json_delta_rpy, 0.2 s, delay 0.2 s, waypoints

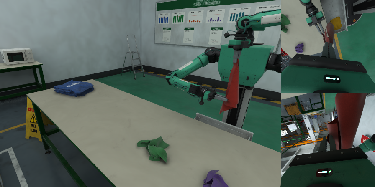R 516 43 1049, -5 100 -7, -100 -5 1, 10. L 469 42 1285, -1 1 -100, -87 49 1, 2. Base. Camera 1563 296 1459, -67 -64 -37, -69 72 0

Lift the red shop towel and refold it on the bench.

{"right": {"position": {"x": 0.0, "y": 0.5, "z": -0.8}, "rotation": {"roll": 0.1, "pitch": 0.2, "yaw": 0.2}}, "left": {"position": {"x": 0.1, "y": -0.2, "z": 0.1}, "rotation": {"roll": 0.0, "pitch": -0.1, "yaw": -0.1}, "grip": 0.00}, "base": {"forward": 0.0, "left": 0.1, "turn_left": 0.0}}
